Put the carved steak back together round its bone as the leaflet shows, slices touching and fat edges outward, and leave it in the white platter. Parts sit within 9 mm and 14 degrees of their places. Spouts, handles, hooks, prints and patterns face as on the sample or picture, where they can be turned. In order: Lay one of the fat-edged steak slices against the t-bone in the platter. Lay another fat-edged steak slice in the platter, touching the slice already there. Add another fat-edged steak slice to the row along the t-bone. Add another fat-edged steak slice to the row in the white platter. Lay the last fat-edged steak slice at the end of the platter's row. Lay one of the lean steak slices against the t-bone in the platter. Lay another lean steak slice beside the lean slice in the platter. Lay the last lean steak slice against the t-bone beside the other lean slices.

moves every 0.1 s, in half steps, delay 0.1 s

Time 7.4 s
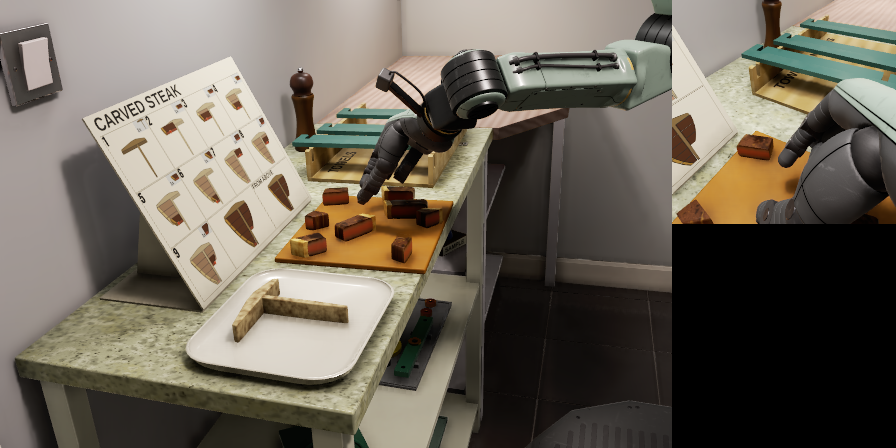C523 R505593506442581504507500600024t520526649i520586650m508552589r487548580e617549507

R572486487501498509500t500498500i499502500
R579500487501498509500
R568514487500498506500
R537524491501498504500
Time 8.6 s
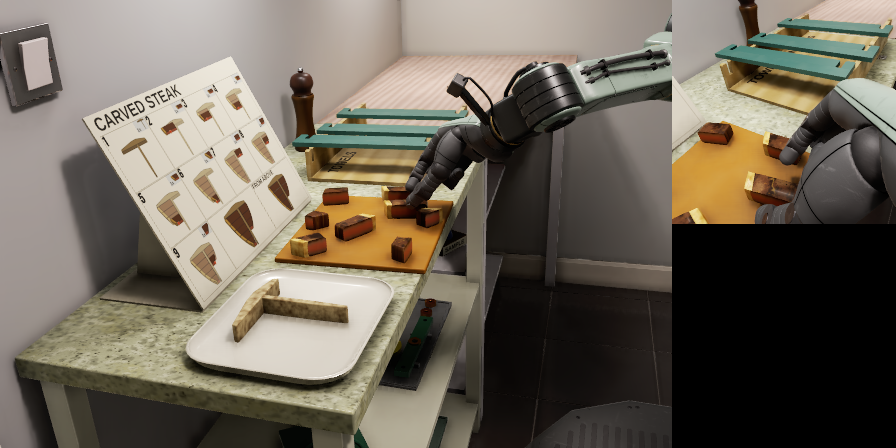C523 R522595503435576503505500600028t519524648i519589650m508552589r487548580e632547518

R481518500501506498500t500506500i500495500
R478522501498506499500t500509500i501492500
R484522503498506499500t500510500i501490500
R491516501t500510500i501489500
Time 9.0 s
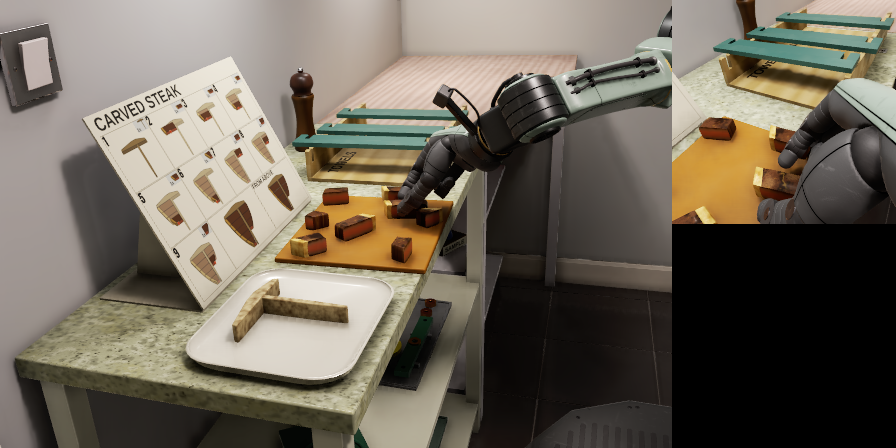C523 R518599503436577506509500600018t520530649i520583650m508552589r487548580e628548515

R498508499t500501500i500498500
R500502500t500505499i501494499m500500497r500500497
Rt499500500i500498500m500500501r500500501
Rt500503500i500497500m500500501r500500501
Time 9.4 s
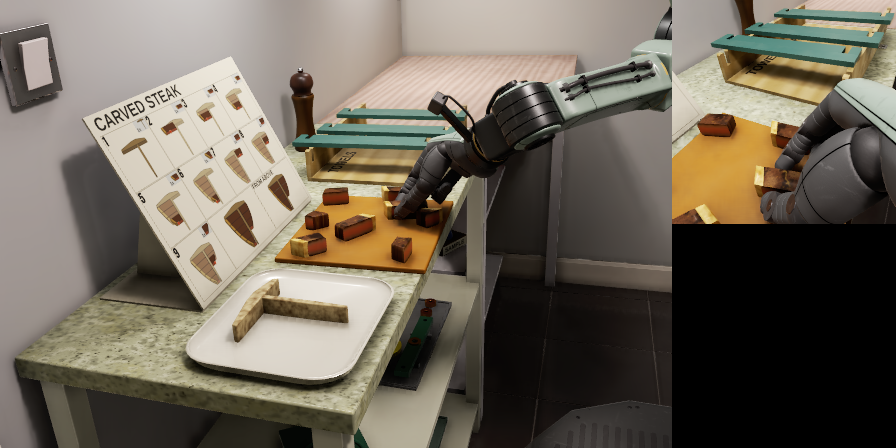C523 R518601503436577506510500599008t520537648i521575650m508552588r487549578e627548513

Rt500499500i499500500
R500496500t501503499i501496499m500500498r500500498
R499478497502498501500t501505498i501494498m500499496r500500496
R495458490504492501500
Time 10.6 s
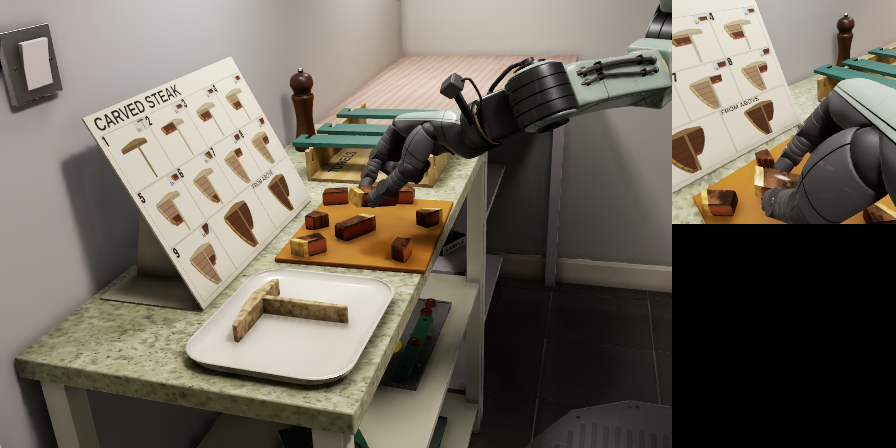C523 R505585479432573490470485594005t519538648i521573650m508552579r487550571e622549512

R464500437510466508500m500501498r500501498
R464502437508466507500
R465502435508466507500m500502499r500501499
R466504438510466508500
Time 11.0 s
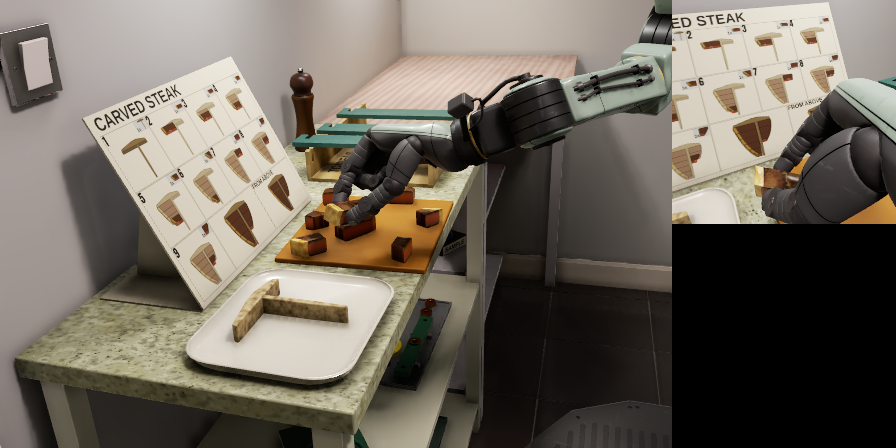C523 R497585464432570478449476582005t519538648i521573650m508553577r487551568e619549510

R464506437510466508500
R463506435510466508500
R462508432510466508500
R460510431510466508500
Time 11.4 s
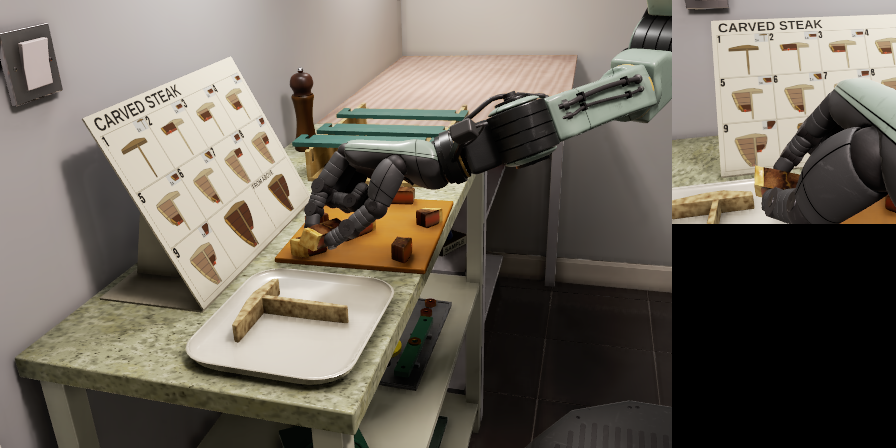C523 R489586449436569467431467564006t519539648i521573650m508554576r486551568e615549506

R459514429510466508500
R457516426508468507500
R457522428508470507500
R461526434508472507500
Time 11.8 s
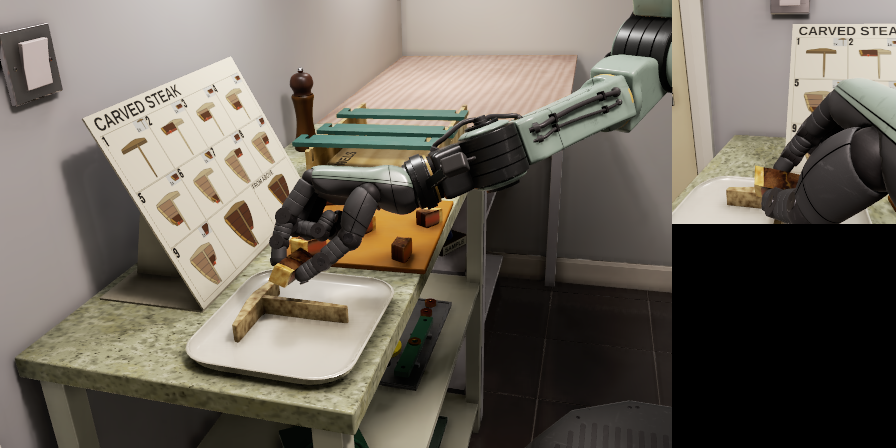C523 R480589432441568457420458543006t519539648i521573650m508554576r486551568e606549500

R473528450504478506500
R484526471503486503500
R494516492501492503500
hold
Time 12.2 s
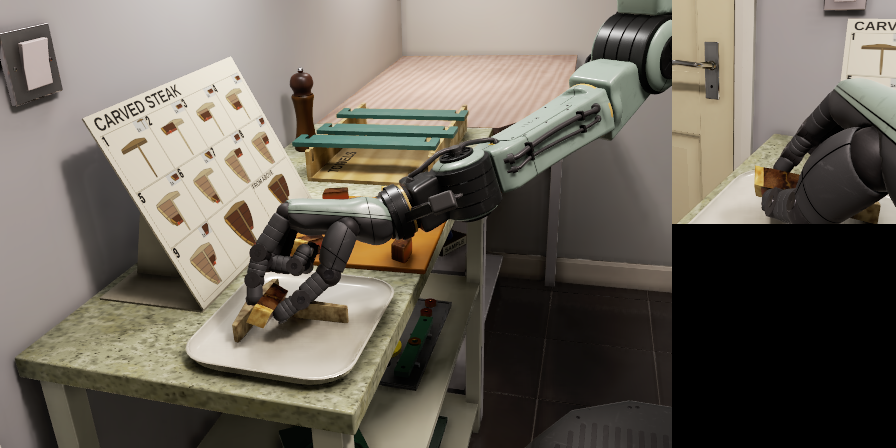C523 R475595422445568452417453529006t520539649i521573650m508554576r486551568e598547493

R499500502
hold
R500504500t501505499i501495499
R499516504501504498500t500502500i500498500
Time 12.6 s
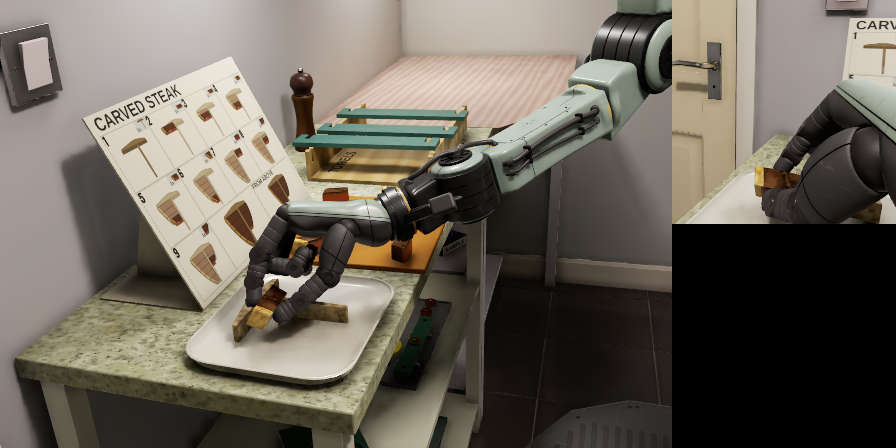C523 R475595423445568451417453529006t520538649i521573650m508554576r486551568e597547493

R497526508503506499500t500499500i500501500
R498524506503506499500
R501516503t500499500
R499506502t500499500i500501500
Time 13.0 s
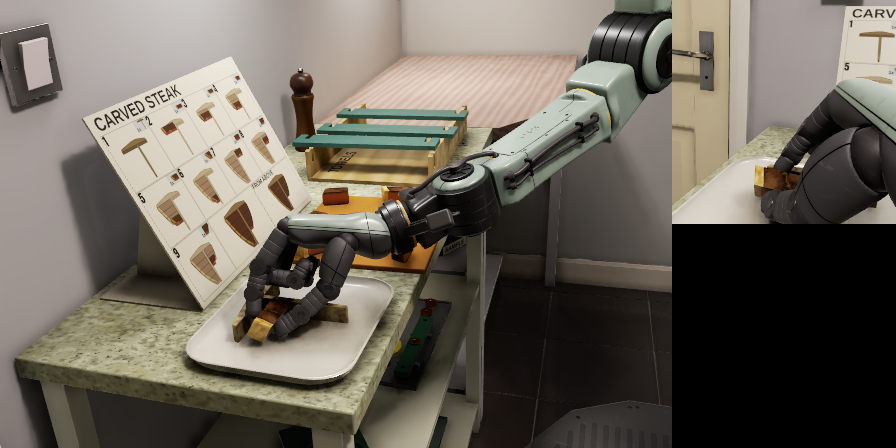C523 R474600424444569454417453531008t519537649i521574650m508554576r486551568e596547492

R497500503t500497500i499503500
R490494505t500492500i499508500m500499503r500499503
R483490507t499487500i498510500m500499504r500498507
R476490509t500488500i499511500m500499509r500497508
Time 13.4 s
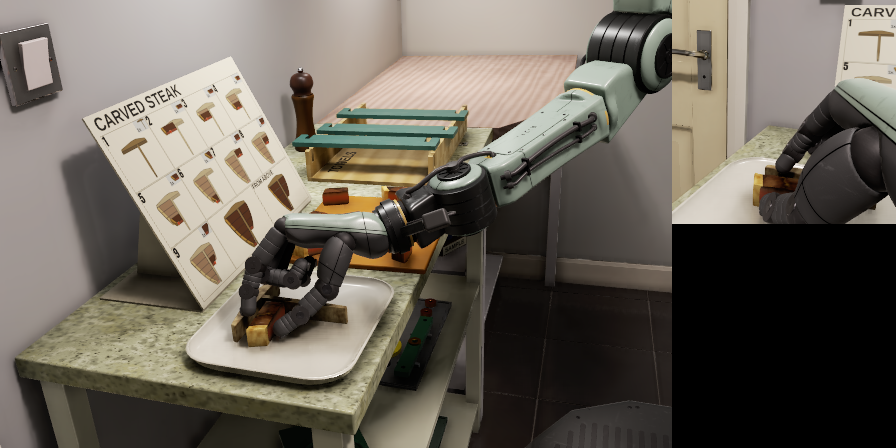C523 R473600424444569454417453531016t520532649i520580650m508554578r487551569e595547492

R474492508t500493500m500500506r500498508
R478496507t500498500m500501505
R485500506m499500505r500500503
R492500504
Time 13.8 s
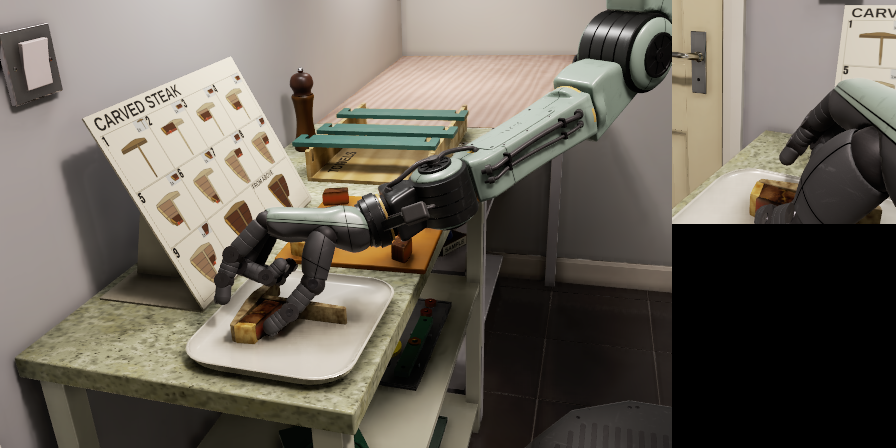C523 R468598426444569454417454531029t520523649i520589650m508554585r487548578e592546491

Rr500500501
hold
hold
R508482501502496501500
R514464503506490502500
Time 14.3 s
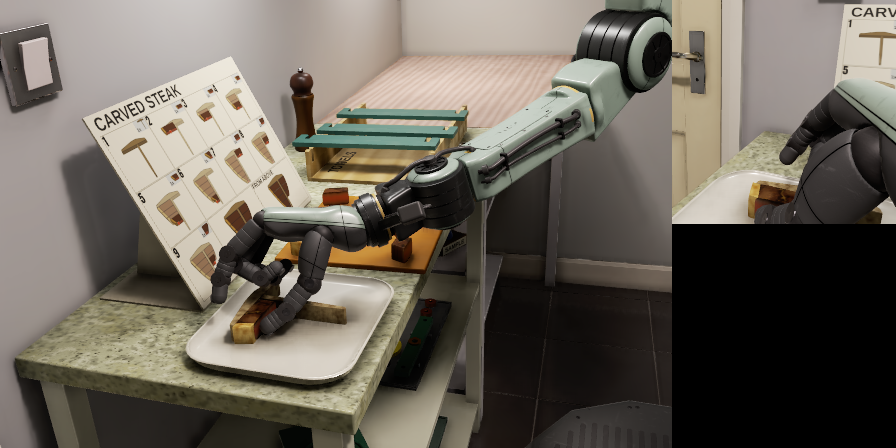C523 R467598426444569454417453531029t519523649i520589650m508553589r487548580e592546491

R513462506508488501500
R508470507508488501500
R506474508508488503500
R504474508508488503500
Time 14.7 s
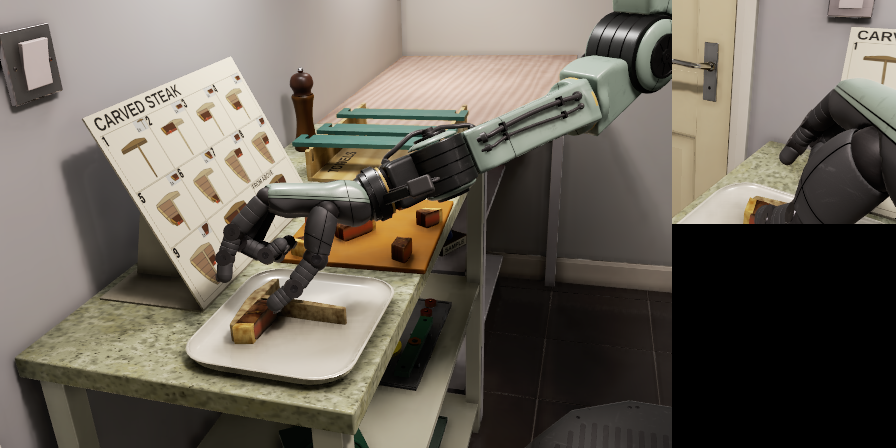C523 R470591427447571454415452522029t520523649i520589650m508553589r487548580e596547495

R506474508508488503500
R507476511508488503500
R506478513508486501500
R504478512510486501500
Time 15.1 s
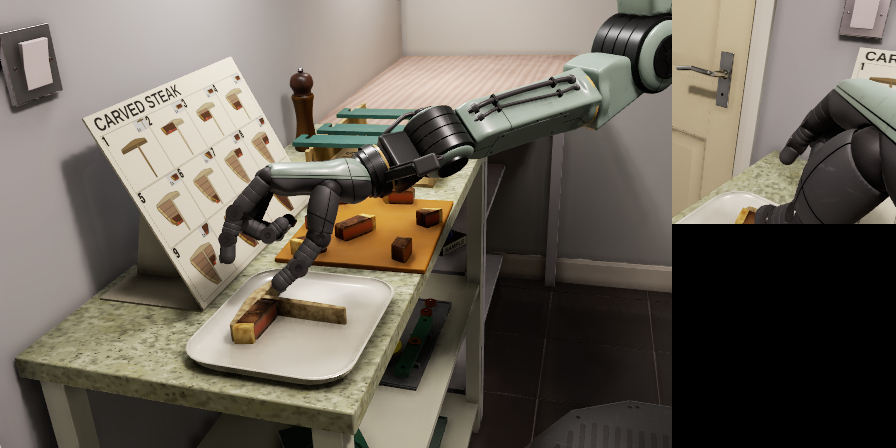C523 R471586429450573453415449512029t520523649i520589650m508553589r487548580e599548497

R504478512509488503500
R506478513508488503500
R508478513509486503500
R509476516511484504500
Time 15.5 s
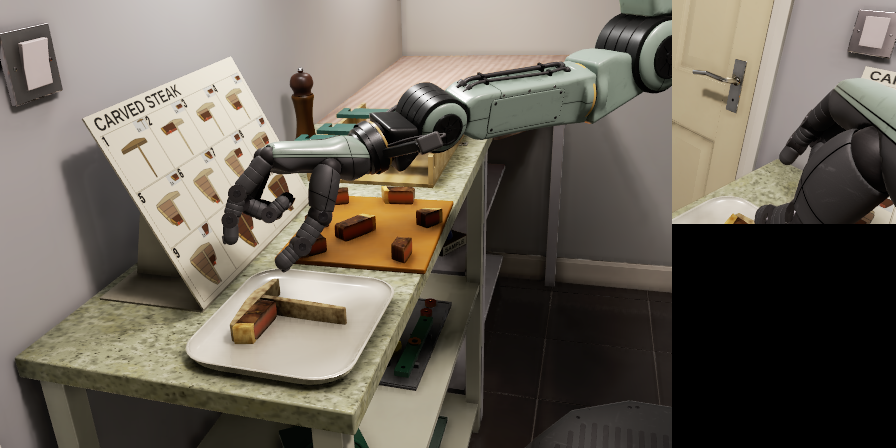C523 R472581432454575453415448500029t520523649i520589650m508553589r487548580e601548499

R509476516511484504500
R509474518511484504500
R511472525516480503500
R513468530520476505500
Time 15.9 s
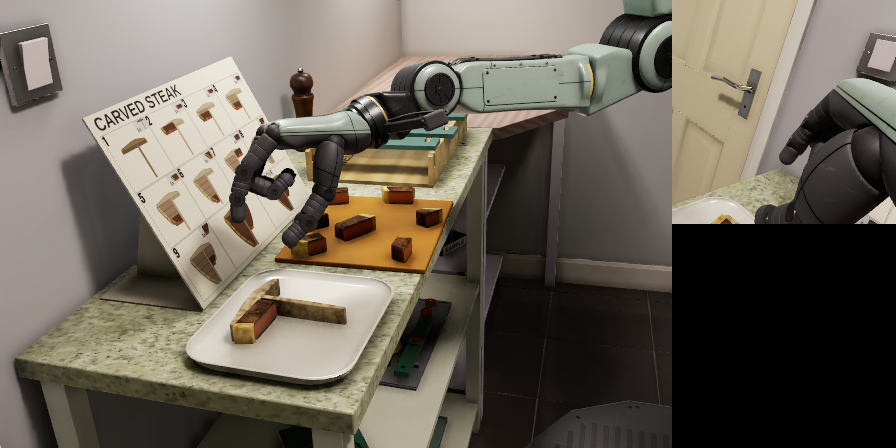C523 R475576436457578455417446485029t520523649i520589650m508553589r487548580e603549501

R516466533521474507500
R519468538523472508500
R520472541523472506500
R520476541523472506500
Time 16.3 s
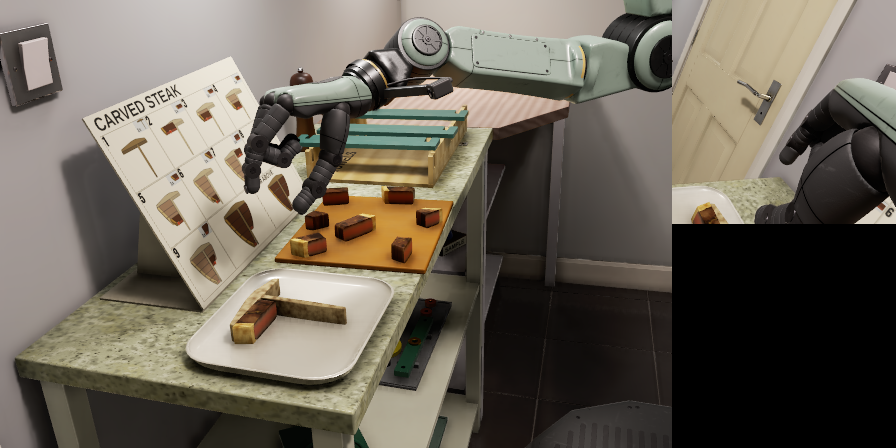C523 R478569443461583460425446461029t520523649i520589650m508553589r487548580e604549503

R520482541525472506500
R519486543526472505500
R517490542526470505500
R518496540524470504500
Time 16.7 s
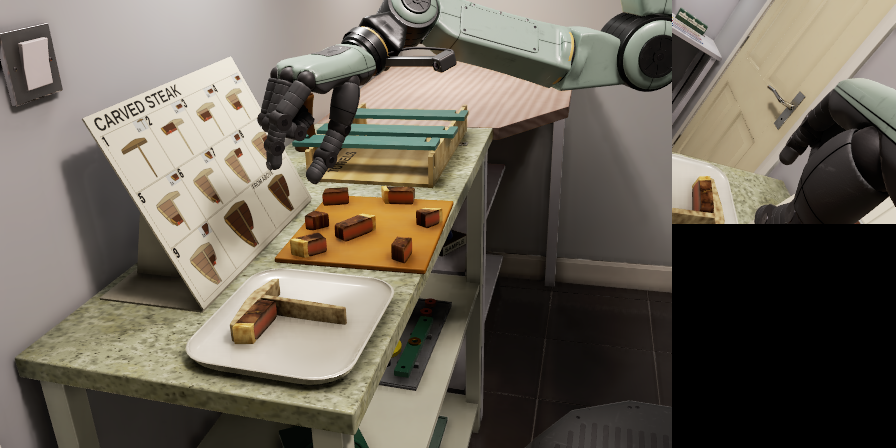C523 R483564453465588467439452437029t520523649i520589650m508553589r487548580e602549504

R518500540524470504500
R516502539524470504500
R517506537524470504500
R517510537524470504500
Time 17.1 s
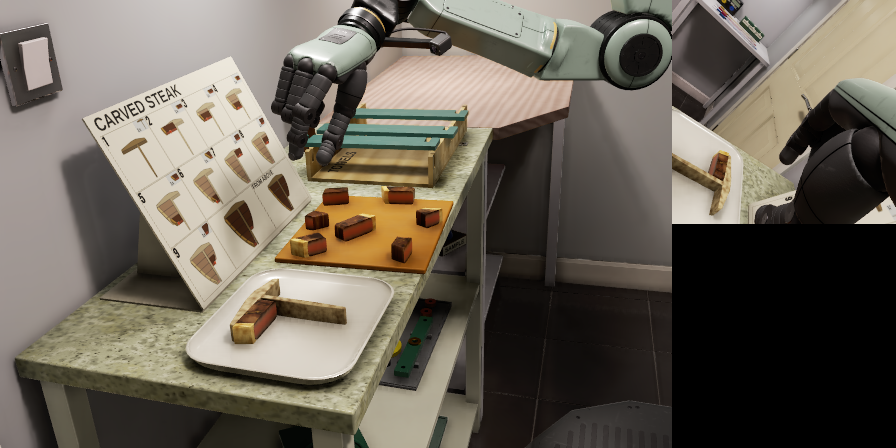C523 R488564462467591476458462418029t520523649i520589650m508553589r487548580e597548505

R515514537521470505500
R516516535522470503500
R516518535522470503500
R516520533520468503500
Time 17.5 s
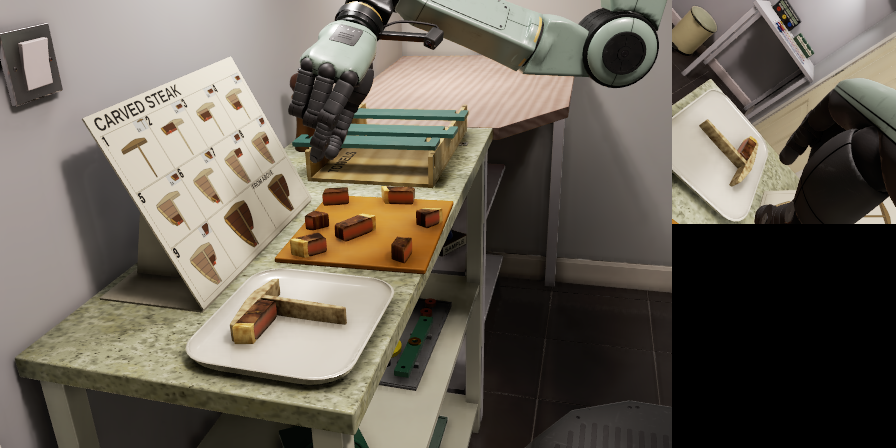C523 R492566470467593483480476405029t520523649i520589650m508553589r487548580e593547507

R516524533518466502500
R514526532518466504500
R514528532518468504500
R515530530518468504500
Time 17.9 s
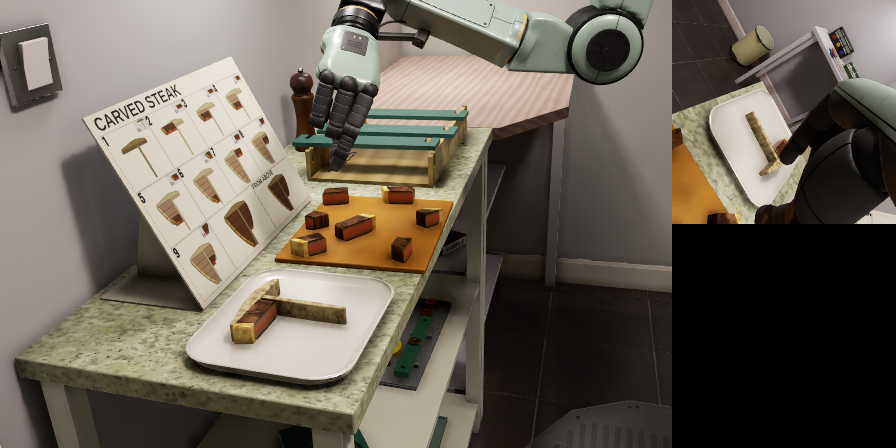C523 R495571477467594488506489401029t519523649i520589650m508553589r487548580e589546508

R513532530516466503500
R513536530516466503500
R512540527515466505500
R512542525513464505500
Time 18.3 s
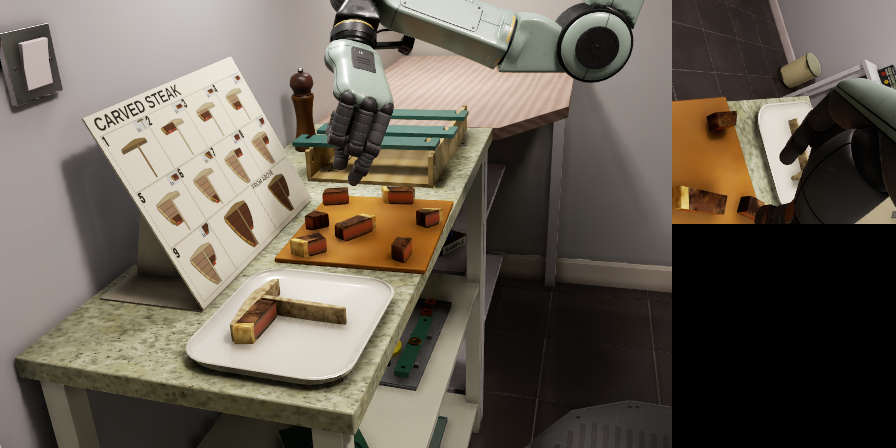C523 R498579484467594491531502405029t519523649i520589650m508553589r487548580e586545509

R511546525511466504500
R507548522509468503500
R504542512508472503500
R501530504506480502500
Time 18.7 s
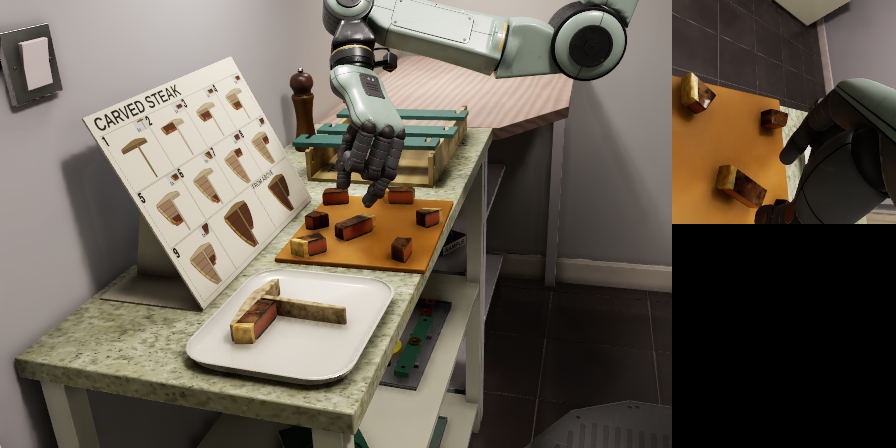C523 R501589489466593489555510417029t519523649i520589650m508553589r487548580e583545509

R500518500504490501500
R500506500
hold
hold
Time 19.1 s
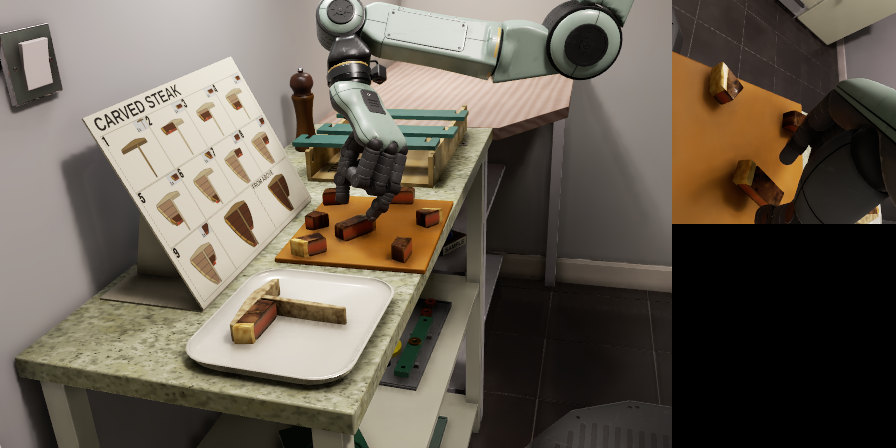C523 R501593490466593488563513423029t519523649i520589650m508553589r487548580e582544509

R497510497t500501500
R493522496t500505500i500496500
R493528496t500508500i500492500
R495526496t500510500i501490500
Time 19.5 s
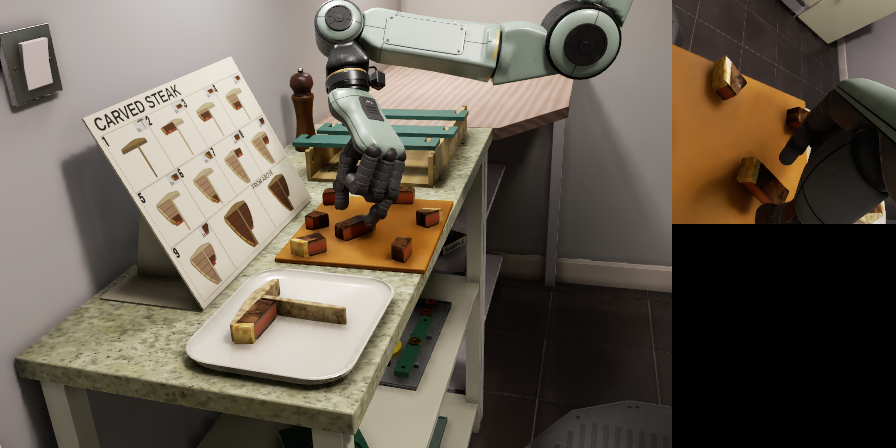C523 R500596489466593488562513423025t520526649i520587650m508553589r487548580e582544509

R498518499501502503500t500511500i501489500
R498510499t500501500i500498500
R500506500500500500500t500504499i500494499m500500499r500500498
Rt500501500i500497500m500500501r500501500
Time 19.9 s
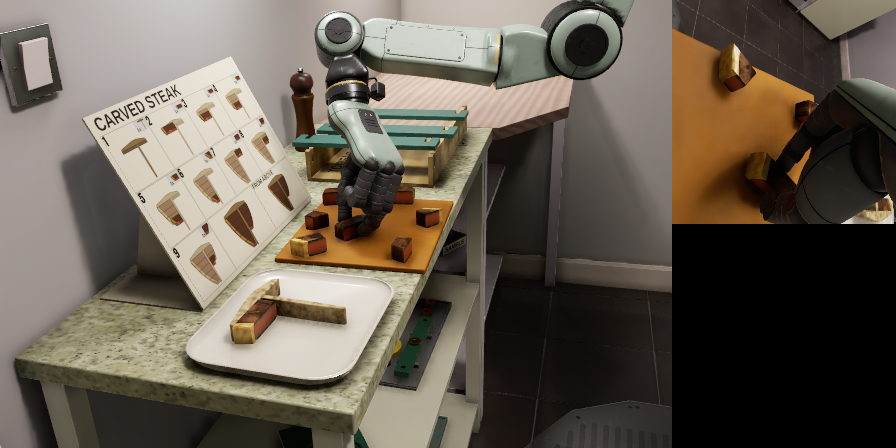C523 R499600489465593489562514423012t520535649i521578650m508553589r487548580e582544508

R500500500t500504500i500495500r500500501
Rt500503500
R500496500t500502499i500498499
R501480498499504502500t500505498i501495498m500500497r500500497
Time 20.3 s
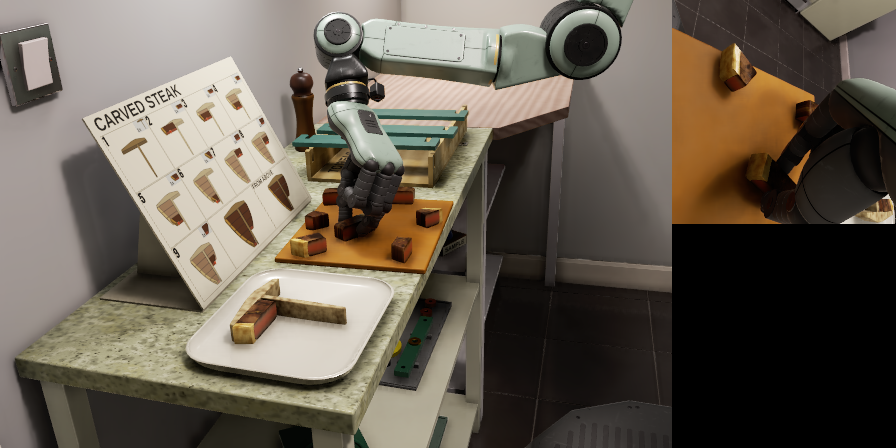C523 R499600489465593489562514423007t520537649i521574650m508553590r487548580e582544509

R499464496497510501500t500506498i501493498m500499496
R499460489494520504500m500500496r500500496
R498462480493530508500t501506499m500500496r500500496
R499468472490534511500m500500496
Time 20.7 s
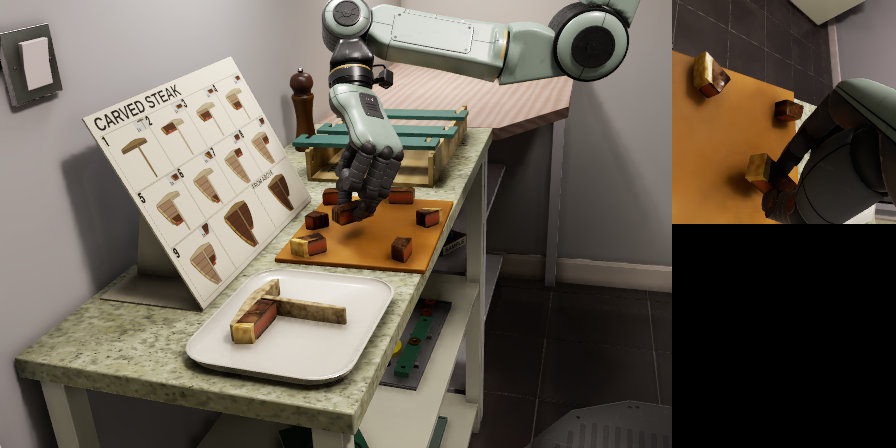C523 R499593487462592491552513416006t519538648i521573650m508553586r487548576e584545508

R496474469489534513500m500500496r500500497
R495480466489532513500i501494498m500500496r500501497
R495486465490532516500
R495490465490534516500t501507498m500500496r500501497
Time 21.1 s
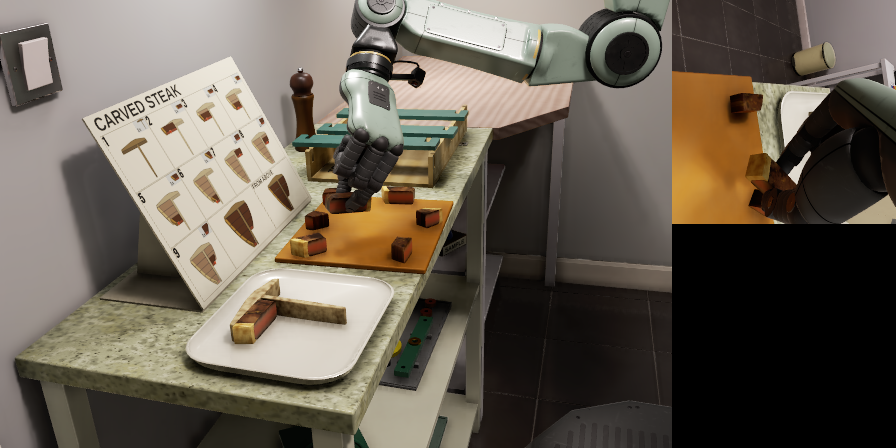C523 R497587480451587495528510405006t520538648i521573650m508553581r487549572e595547507

R495492465490534516500
R495494465490532518500m500500497r500501497
R495496466490532518500t501506499m500501498
R495498466490532518500
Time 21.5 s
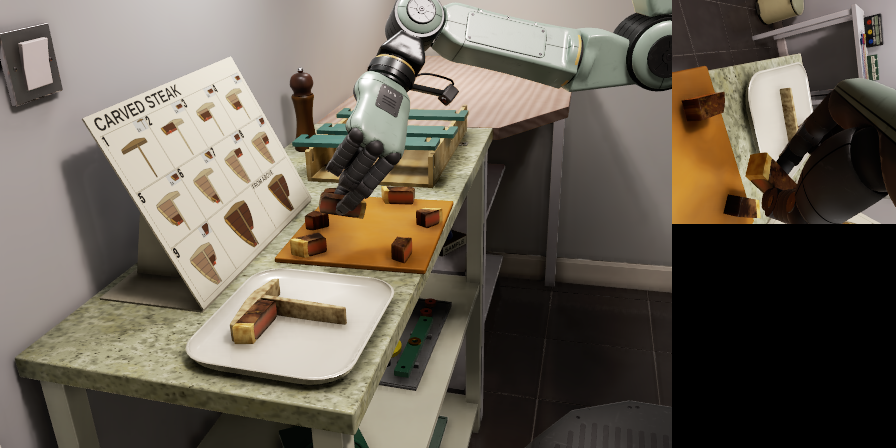C523 R496585473442581503501505400005t520539648i521573650m508553577r487550569e607549505

R495500466492534516500r500502499
R495500466493534514500
R495500466491534514500
R495502466491532514500
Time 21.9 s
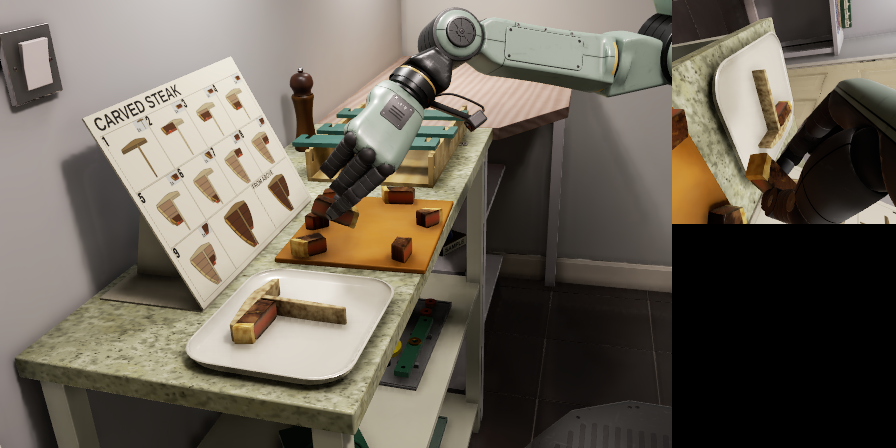C523 R494585466436575515475498403006t520539648i521573650m508554576r487552567e617549506

R494502468492530512500
R493500470492528510500
R494502473492526510500
R494502473493526508500
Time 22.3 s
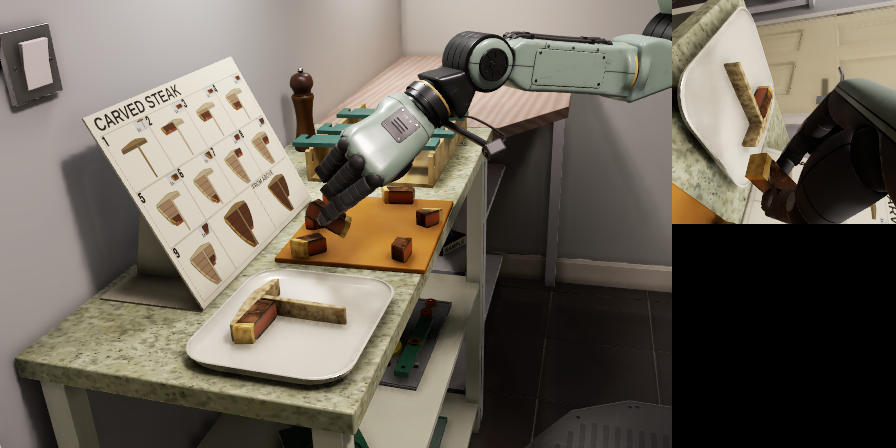C523 R492585460434571525454489412006t520539648i521573650m508554576r487552567e620549508

R494500475492526506500
R494500475492526506500
R494502473492526506500
R493502472490528505500
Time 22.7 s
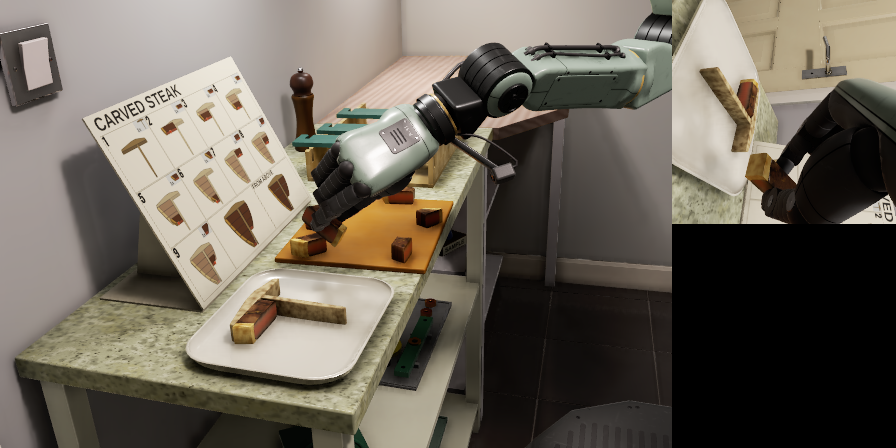C523 R491585455437570534438482424006t520539648i521573650m508554576r487552567e617549507

R491500470488530504500
R490500467488532504500
R489502465486534504500
R489502465485534501500
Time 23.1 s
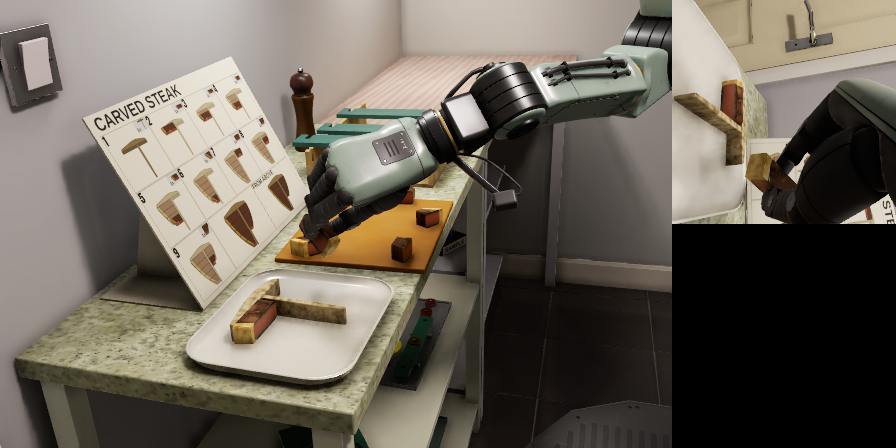C523 R489585448444571542423474442006t520539648i521573650m508554576r487552567e610549502

R489502465485534501500
R489502465485534501500
R490502463483534501500
R488504462484534499500
